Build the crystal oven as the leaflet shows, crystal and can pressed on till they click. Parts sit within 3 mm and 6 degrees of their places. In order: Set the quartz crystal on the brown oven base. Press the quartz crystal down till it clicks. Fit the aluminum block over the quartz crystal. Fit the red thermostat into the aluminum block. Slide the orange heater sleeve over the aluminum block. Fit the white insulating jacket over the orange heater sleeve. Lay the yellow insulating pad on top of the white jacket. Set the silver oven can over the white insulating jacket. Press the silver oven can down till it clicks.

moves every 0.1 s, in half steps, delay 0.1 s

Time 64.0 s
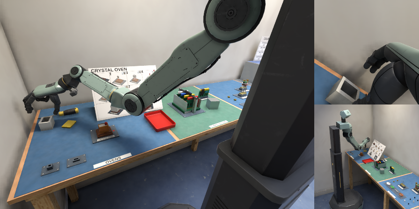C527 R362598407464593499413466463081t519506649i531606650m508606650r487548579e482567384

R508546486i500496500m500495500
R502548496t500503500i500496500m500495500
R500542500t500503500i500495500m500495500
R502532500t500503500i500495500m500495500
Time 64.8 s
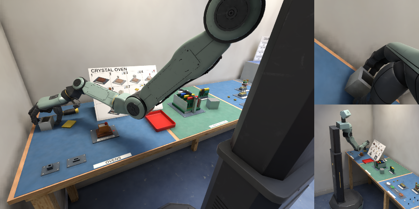C527 R364612405464593498414466462063t520512649i531595650m508594650r487548579e485569382

Rt500504500i500495500m500494500
Rt500504500i500494500m500494500
Rt500505500i500494500m500494500
Rt500501500i500494500m500498500
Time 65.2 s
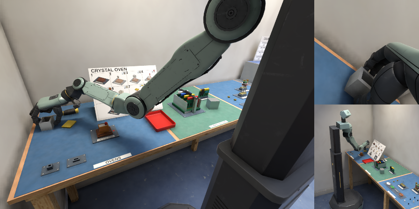C527 R364612405464593498414466462051t520517649i531588650m508586650r487548579e484569382

Ri500499500
Rt500506499i500499499m500497498
Rt500511499i499497499m500495498r500500497
Rt500512498i499495499m500494498r500500496
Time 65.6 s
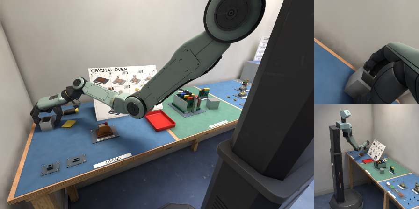C527 R364612405464593498414466462048t520518649i531585650m508584650r487548579e484569382

hold
Rt501512498i500494499m500493498r500500497
R500496500t501512499r500500497
R504480500500502500500m500494499r500500497
